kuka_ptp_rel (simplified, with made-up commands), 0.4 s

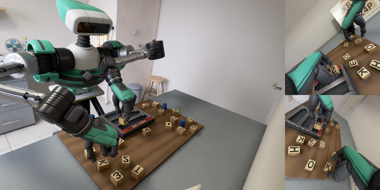R joints 109 52 -92 77 121 -68 -52, 602 -220 60, 0 0 -100, 31 95 0, 23, tips 15 20 124, 15 73 125, 6 44 74, -10 40 66, -21 39 60. L joints 121 16 -99 110 60 -85 98, 504 -63 83, 15 0 -99, -99 -1 -15, 13, tips 15 -28 124, 15 -67 125, 7 -45 63, -10 -42 56, -22 -42 51. Torso joints 169. Base. Camera 910 -423 429, -60 68 -41, 71 69 10

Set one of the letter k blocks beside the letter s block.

R: PTP_REL {A1 -0.86, A2 -0.01, A3 0.03, A4 -0.30, A5 -0.12, A6 0.50, A7 -0.65}
R: GRIP(22.4)
L: PTP_REL {A1 -1.47, A2 0.41, A3 -0.88, A4 0.47, A5 -1.52, A6 1.31, A7 0.45}
L: GRIP(0.0)
